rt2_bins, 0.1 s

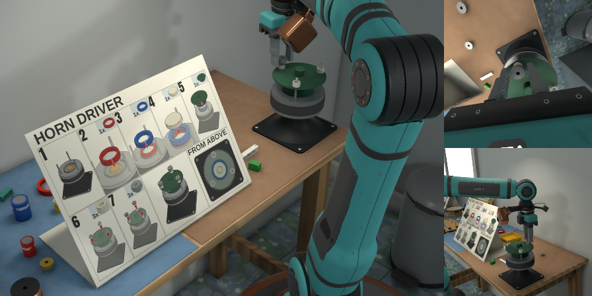R 425 -179 180, 0 -1 -100, -8 -100 1, 34. Base. Camera -501 712 818, 65 -50 -58, -61 -79 0

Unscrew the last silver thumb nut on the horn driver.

0 128 128 128 127 129 128 226 128 128 128
